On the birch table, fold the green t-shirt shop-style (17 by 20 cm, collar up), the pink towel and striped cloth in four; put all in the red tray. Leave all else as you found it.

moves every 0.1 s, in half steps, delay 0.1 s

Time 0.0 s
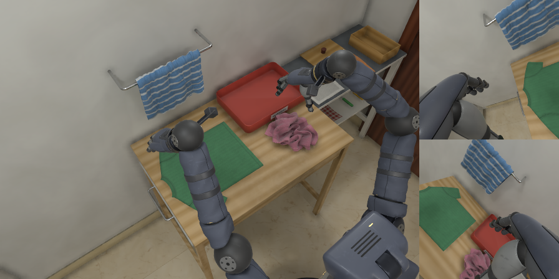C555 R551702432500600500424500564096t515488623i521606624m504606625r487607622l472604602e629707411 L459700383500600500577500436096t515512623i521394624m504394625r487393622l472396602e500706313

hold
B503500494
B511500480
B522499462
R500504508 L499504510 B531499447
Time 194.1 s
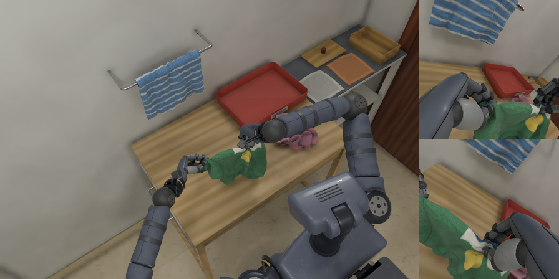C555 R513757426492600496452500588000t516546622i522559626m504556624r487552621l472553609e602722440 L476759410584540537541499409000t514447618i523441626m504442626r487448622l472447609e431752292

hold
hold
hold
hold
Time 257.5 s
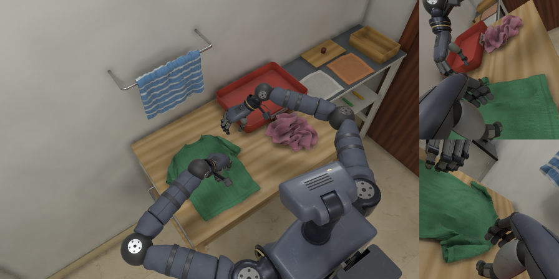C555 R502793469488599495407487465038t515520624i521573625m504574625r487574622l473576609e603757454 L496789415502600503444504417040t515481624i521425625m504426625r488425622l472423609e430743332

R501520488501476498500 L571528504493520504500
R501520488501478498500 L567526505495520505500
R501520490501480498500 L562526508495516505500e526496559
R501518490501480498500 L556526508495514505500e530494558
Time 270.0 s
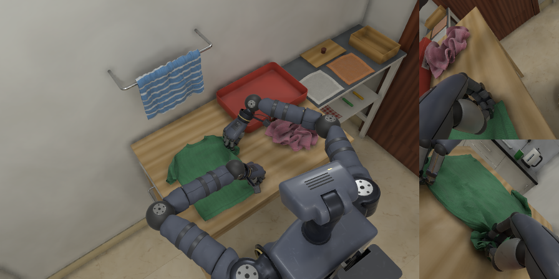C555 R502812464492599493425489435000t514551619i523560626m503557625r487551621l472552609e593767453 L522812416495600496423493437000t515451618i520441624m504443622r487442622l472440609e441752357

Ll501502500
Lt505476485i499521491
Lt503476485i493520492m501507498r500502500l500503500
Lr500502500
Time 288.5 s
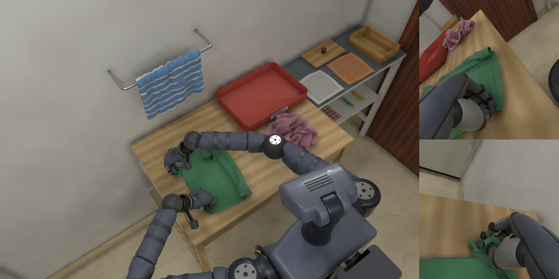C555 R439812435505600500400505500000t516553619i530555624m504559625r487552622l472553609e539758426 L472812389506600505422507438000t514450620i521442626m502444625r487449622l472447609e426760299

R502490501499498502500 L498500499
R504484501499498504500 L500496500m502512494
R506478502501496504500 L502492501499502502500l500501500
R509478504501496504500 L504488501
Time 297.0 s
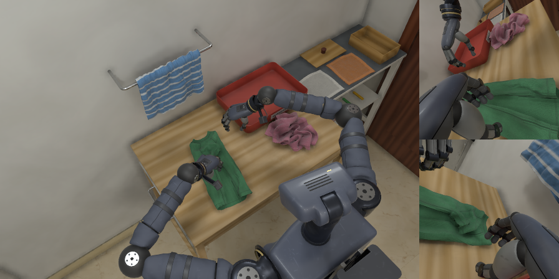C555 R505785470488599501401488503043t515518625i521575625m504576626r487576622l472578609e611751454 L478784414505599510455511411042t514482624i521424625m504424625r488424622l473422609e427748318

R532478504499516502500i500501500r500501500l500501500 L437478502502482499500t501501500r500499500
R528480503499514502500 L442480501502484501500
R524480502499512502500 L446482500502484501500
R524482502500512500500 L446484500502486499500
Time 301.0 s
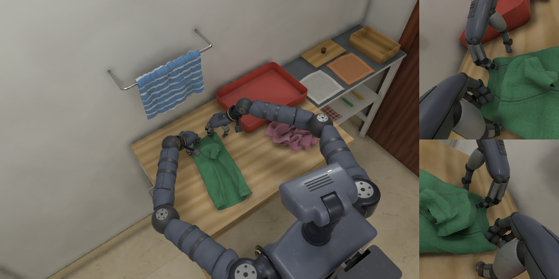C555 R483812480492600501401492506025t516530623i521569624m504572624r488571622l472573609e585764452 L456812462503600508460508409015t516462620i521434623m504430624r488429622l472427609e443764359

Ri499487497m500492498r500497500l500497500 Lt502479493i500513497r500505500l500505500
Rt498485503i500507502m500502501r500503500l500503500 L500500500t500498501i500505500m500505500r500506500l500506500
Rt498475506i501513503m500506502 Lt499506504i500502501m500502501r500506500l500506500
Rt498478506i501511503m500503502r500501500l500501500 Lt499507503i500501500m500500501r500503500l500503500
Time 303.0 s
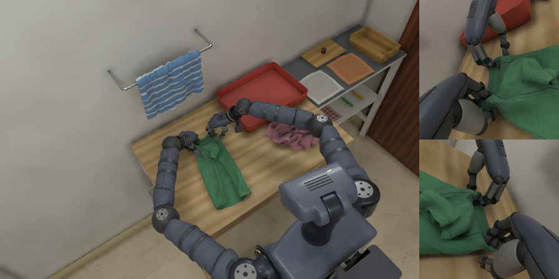C555 R483812480491600501401491506020t515532623i521565625m504567625r488563622l472565609e585764452 L456812462503600508460509409003t517456620i521439624m504437624r488438622l472436609e443764359

Rt503527489i499484495m500492497r500498500 Lt499504502i500502500l500503500
R498504499t504529485i499483493m500490496r500498500l500498500 L501504502t499503501i500501500
Rt502515493i500489496m500494498r500498500l500498500 Lt499503501l501502500
Rt501508497i500492498m500497500r500498500l500498500 L500504500t499503501i500499500r500501500
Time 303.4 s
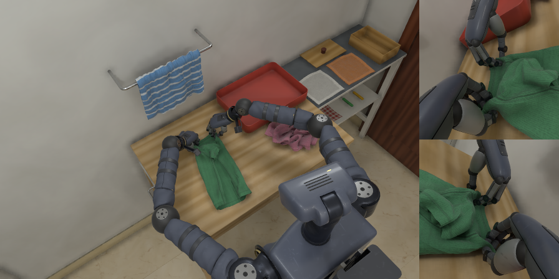C555 R483812480491600501401491506001t516544620i521559624m504561624r488560622l472562609e585764452 L456812463503600508460509409007t516461622i521440624m504438625r488441622l473440609e443764359

R499502502t501511496i500490497m500497500r500498500l500498500 Lt500500501i499500500
Rt502519491i499485495m500493498r500497500l500497500 Lt501493498i499504499m500501499
Rt502517492i499486495m500494498 Lt502484494i499509498m500504499
Rt501514494i500487496 Lt502484493i500510497m500505498r500501500
Rt502517492i500486495m500494498r500499500l500499500 Lt502482492i500511496m500505498l500501500
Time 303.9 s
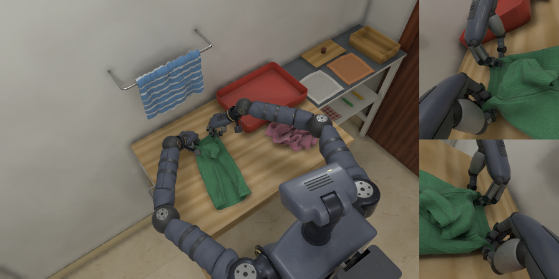C555 R483812480491600501401491506000t516545621i521559625m504561624r488557622l472559609e585764452 L456812463503600508459509409002t516458622i521441624m504440624r488442622l473440609e443764359

Rt504525486i500481492m501491497r500499500 Lt504472485i500517493m500508497r500502500
Rt504528484i499479491m501490496l500499500 Lt504470483i499519492m501508497
R498504499t504529483i498478491r500499500l500499500 L500504500t504468480i499521491m501509496l500501500
Rt503530482i496478490m500489495r500499500l500498500 Lt504467480i498522491r500502499l500502500
R498506499m500488495r500498500 L499506502m500510496
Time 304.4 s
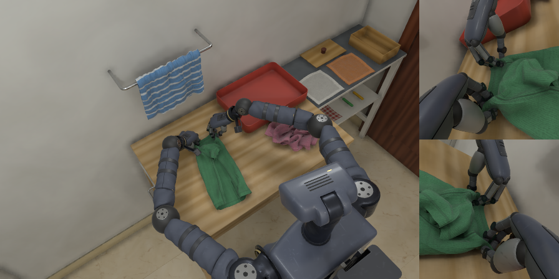C555 R482812480491600501401491506000t519545621i529557625m505561625r488556622l472558609e585764452 L456812463503600508460509409000t518455621i529443624m505442623r488444622l473442609e443764359

Rt502530481i491480491l500498500 Lt503469481i490518492r500502500l500502500
Rm500487495r500498500 Lt504469481m500510496
Rt504530482 Li493520491m501511496l500501500
Ri501476489 Lt509470481i500524489r500501500l500501500
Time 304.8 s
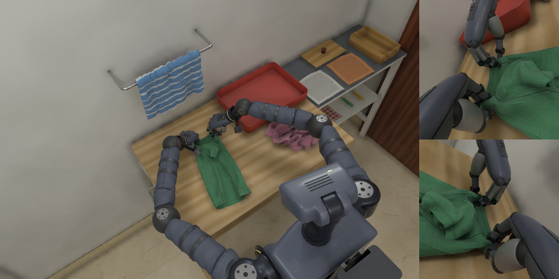C555 R482812480491600501401491506000t512547620i517559625m503560625r488554622l472556609e585764452 L457812463503600508459509409000t510453620i518441625m503441624r488446622l473444609e444764359

Ri503475489
Rm501487495l501499500 Lr500501500
Rr500499500 Lt507469481l500501500
Rt507530481m501487494 Li495523490r500501500
hold
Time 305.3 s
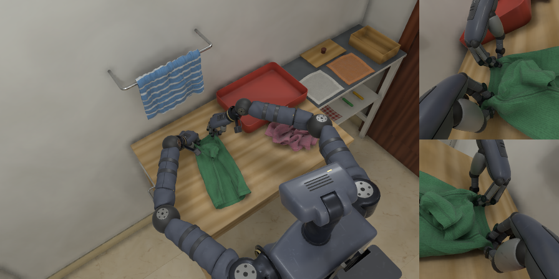C555 R482812480491600501401491506000t513547620i520559625m503560625r488553622l473555609e585764452 L457812463503600509460509409000t514453621i525442625m505441625r488446622l472445609e444764359

Lm500513494
Lt508469480i498525488r500501500
hold
Ll500501500
R502502501 L496504499
R502494499500502500500 L497496497500500500500
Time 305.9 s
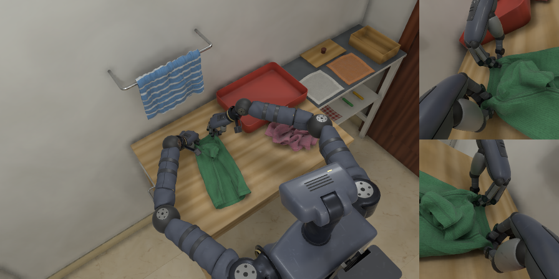C555 R482812480491600501401491506000t513547620i520559625m503560625r488553622l473555609e585764452 L457812463503600508459509409000t512453621i521441626m503441625r488448622l472446609e443764359

R503484495502502501500e514482504 L497484495501500502500
R504472491504502501500 L500474492503500503500
R505464487506502502500 L505466489505502503500
R509462482507502504500 L506462485506502502500e484478481
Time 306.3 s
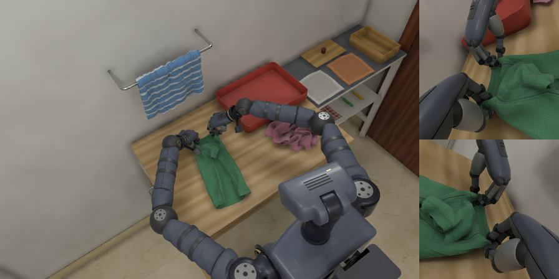C555 R483807478490599504401490507000t513547620i520559625m503560625r488553622l473555609e588761453 L457807461502599511459510410000t512453621i521441626m503441625r488448622l472446609e441762357

R509458480507502504500 L507458481508502502500
R511456474507502504500 L508456477507502504500
R514454471509504504500 L511454474509504504500
R515456465509504504500e532464502 L513454468509504504500
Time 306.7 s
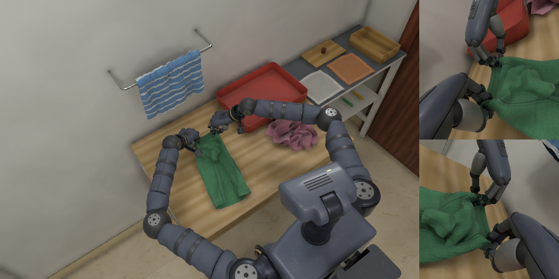C555 R485798473487599510401486509000t513547620i520559625m503560625r488553622l473555609e594755454 L459798457500599517457515411000t512453621i521441626m503441625r488448622l472446609e437757350

R518458461509504504500 L514458464511504507500
R519460459511506505500 L516462463511506507500
R519466458511506505500 L516466463511506505500
R519470459511504507500 L516470463509504504500e484480459
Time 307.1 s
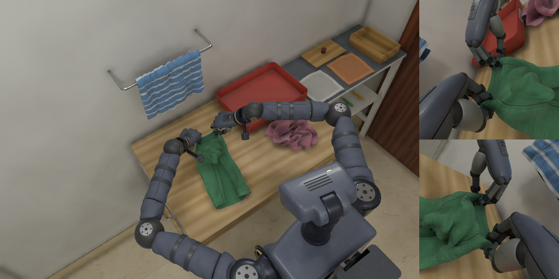C555 R489790465484597518402481511000t513547620i520559625m503560625r488553622l473555609e600749454 L462790450496597525453520414000t512453621i521441626m503441625r488448622l472446609e433754341

R518478463509504504500 L515476465509504504500
R517482467507504504500 L514482469507504504500
R514486471505502503500 L511486472505504503500
R510488476505502503500 L510488476505504503500
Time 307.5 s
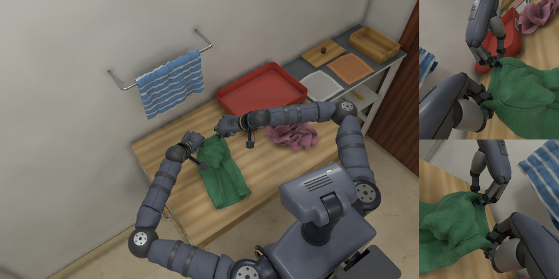C555 R492785457481595525403477512000t513547620i520559626m503560625r488553622l473555609e605748454 L465785443494595531449524417000t512453621i521441626m503441625r488448622l472446609e430751334

R509490482 L507490481505502503500
R504494491502502501500i500474488
hold
R500502500
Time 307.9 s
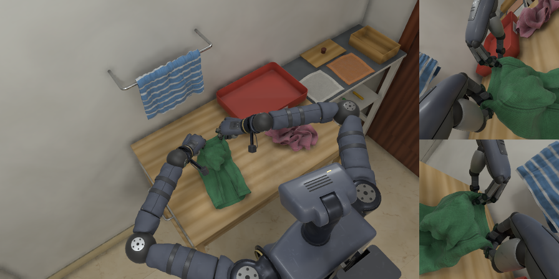C555 R493784456480594527404476513000t514547620i521559626m503560625r488553622l473555609e605747454 L465784441493594533449525418000t512453621i521441626m503441625r488448622l472446609e429751331

Rm502487494
hold
hold
hold
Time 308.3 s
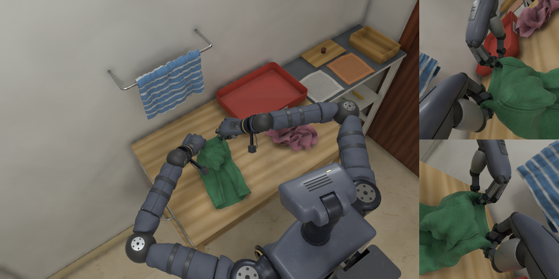C555 R493784456480594527404476513000t514547620i521559626m504560625r488552622l473555609e605747454 L465784441493594533449525418000t512453621i521441626m503441625r488448622l472446609e429751332

hold
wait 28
B493500500
B479500500
B463500500
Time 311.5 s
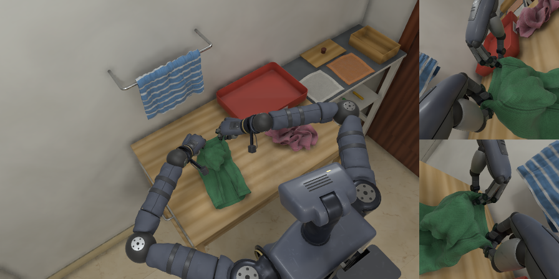C555 R494785455480595526404476513000t515548620i521560626m504560625r488553622l473555609e608747451 L466785440493594532449524418000t512453621i521441626m503441625r488448622l472446609e431751329

B452500499
B448500499
B452500499
B463500500
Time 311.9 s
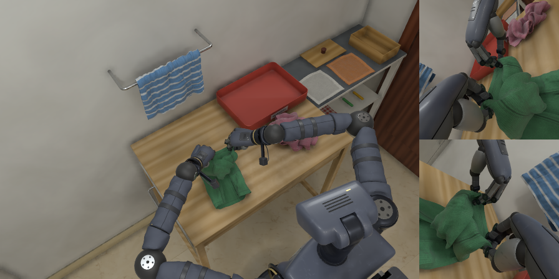C555 R506784437480594527404476513000t515548620i521560626m504560625r488552622l473555609e619747434 L478784422493594533448525418000t512453621i521441626m503441625r488448622l472446609e443751312

B479500500
hold
hold
hold
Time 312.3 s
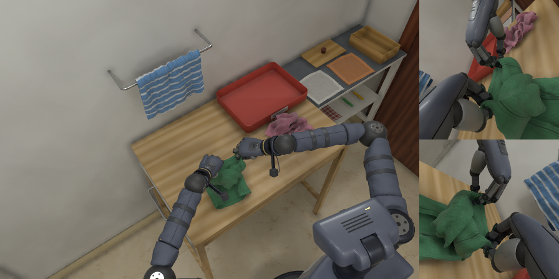C555 R510784431480594527404476513000t515548620i521560626m504560625r488552622l473555609e622747429 L482784416493594533448525418000t512453621i521441626m503441625r488448622l472446609e446751307

hold
hold
hold
hold
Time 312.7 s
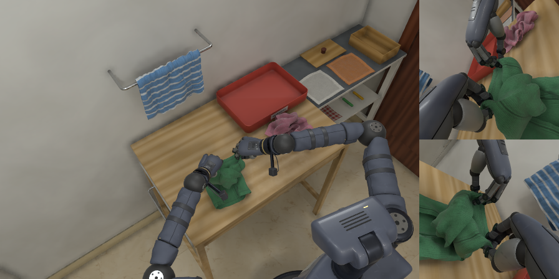C555 R510784431480594527404476513000t515548620i521560626m504560625r488552622l473555609e622747429 L482784417493594533448525418000t512453621i521441626m503441625r488448622l472446609e446751308

hold
hold
hold
hold
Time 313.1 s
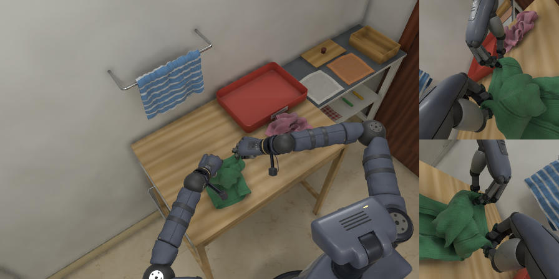C555 R510784431480594527404476513000t515548620i521560626m504560625r488552622l473555609e622747429 L482784417493594533448525418000t512453621i521441626m503441625r488448622l472446609e446751307

R500502492502500501500 L500502492502500501500
R501504482505502503500 L500504484505502503500
R501504471507502504500 L500506475507502504500
R502506468507502504500 L501508471507502504500
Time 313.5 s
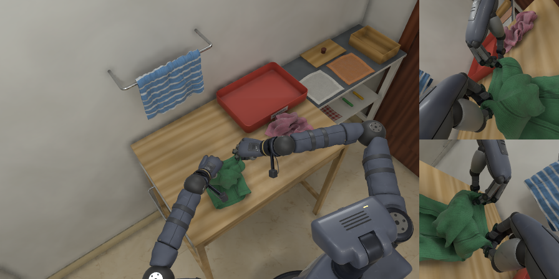C555 R510785428479593530404474513000t515548620i521560626m504560625r488552622l473555609e622748429 L482785414492593536447526419000t512453621i521441626m503441625r488448622l472446609e445752304

R503512464509504504500 L502512468507502504500
R504516462511504507500 L503516466509502504500
R505518458511502507500 L504520462511502507500
R506520454511502505500 L506522460511504507500
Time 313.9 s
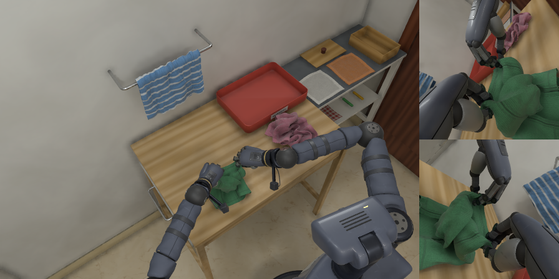C555 R510788420476590537406469513000t515548620i521560626m504560625r488552622l473555609e621751430 L482788407489590542445530422000t512453621i520441626m503441625r488448622l472446609e443755295

R508524453509502504500 L509524459511504507500
R512526456509502504500e484516500 L509526459511504507500
R513528460507502504500 L512528464509504506500
R514530462507500504500 L511530468507504504500
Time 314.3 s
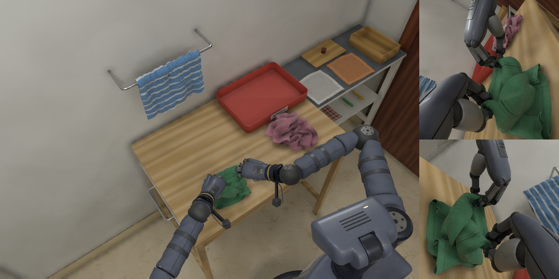C555 R512792412473586543407465512000t515548620i521560626m504560625r488552622l473555609e617755430 L484793400486586549442532426000t512453621i520441626m503441625r488448622l472446609e442758286

R513532468505500503500 L511530472507502504500
R511530474 L508530477505502503500
R510528478502500501500 L509526482505502503500
R511526482504500501500 L508524486503502503500
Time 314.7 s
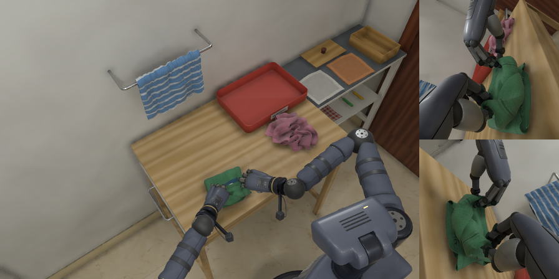C555 R514799406472585545408463512000t515548620i521560626m504560625r488552622l473555609e615761430 L486799394485583553439534428000t512453621i520441626m503441625r488448622l472446609e442763281

R510522486 L507520487501502502500
R507516489 L505516489501502502500
R503508495
L501502498
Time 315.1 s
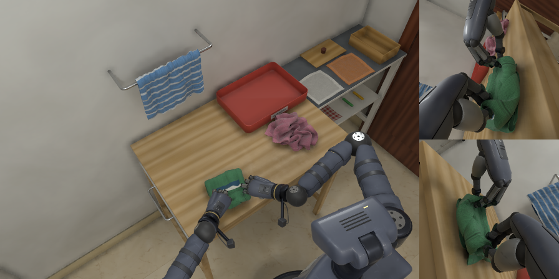C555 R516803403471584547408462511000t515548620i521560626m504560625r488552622l473555609e615764430 L487803392484582555438535430000t512453621i520441626m503441625r488448622l472446609e443764279

hold
hold
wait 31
R499490504504500501500 L499490502502500501500
R498480508505500503500 L498482506506498502500
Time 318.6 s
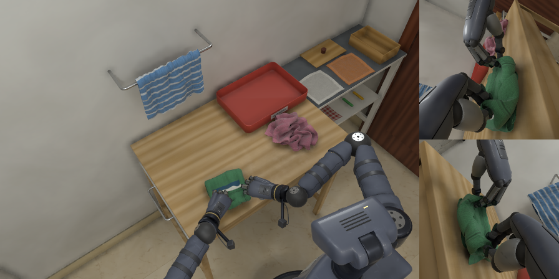C555 R516802403471583547408462511000t515548620i521560626m504560625r488552622l473555609e615764430 L487802392484582555438535430000t512453621i520441626m503441625r488448622l472446609e443764279

R497474510507500504500e500482500 L498474508507498504500
R495472511509500504500e501480502 L496472509507500504500
R495468513511500505500 L495466513508500502500
R492464516511500505500 L493466517510498503500e497488503
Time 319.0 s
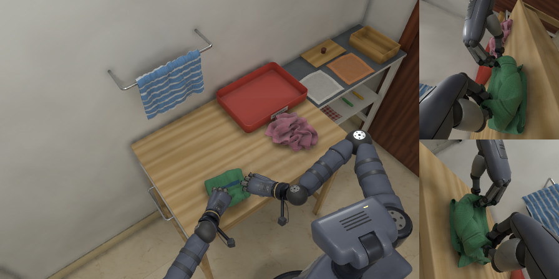C555 R515797405469580552409459508000t515548620i521560626m504560625r488552622l473555609e615760430 L486797394482579559437537431000t512453621i520441626m503441625r488448622l472446609e443764279

R490460524513500505500 L491462520511498505500e499490510
R489460528515500506500 L490460524513500505500e499494510
R485460533514500508500 L486460529513500505500
R482462539516500508500 L485460535515498506500
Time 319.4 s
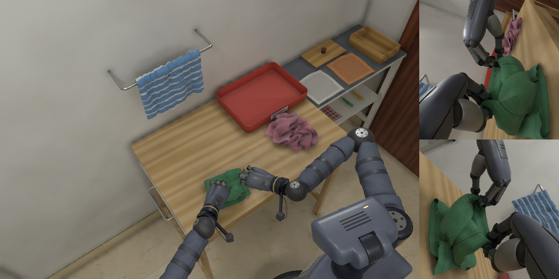C555 R512787412465572560411454503000t515548620i521560626m504560625r488552622l473555609e616756430 L484788400479572566437541434000t512453621i520441626m503441625r488448622l472446609e442762282

R480464544516500508500 L481462541515498506500
R478466552515500506500 L480466546515498506500
R475470555513500505500e504490499 L477468550517498507500
R475476555513500507500e502490499 L477476550515500504500
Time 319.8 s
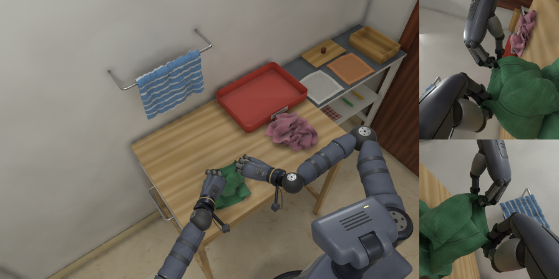C555 R508781421462564567413451499000t515548620i521560626m504560625r488552622l473555609e617754430 L480781408475565572436545438000t512452621i520441626m503441625r488448622l472446609e442763288

R476486552513500507500 L477484548515500506500
R479494548513500505500 L478492546513500505500
R481500542511500505500 L481498541511498505500
R482502539511500505500 L483502535511498505500
